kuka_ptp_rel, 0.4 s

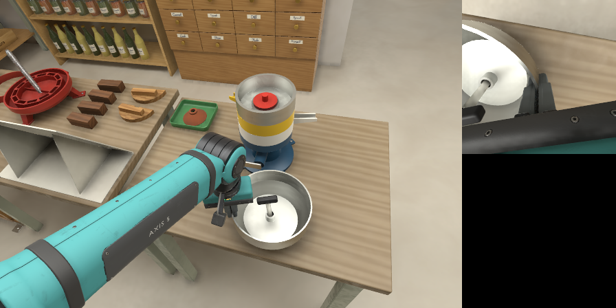R joints 22 0 113 1 67 -37, 589 -208 73, 0 1 -100, -26 97 1, 2. Camera 274 -343 721, 60 20 -78, 18 -98 -12

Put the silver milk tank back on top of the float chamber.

PTP_REL {A1 0.15, A2 -1.78, A3 -7.06, A4 -0.01, A5 8.83, A6 -0.12}
GRIP(0.0)
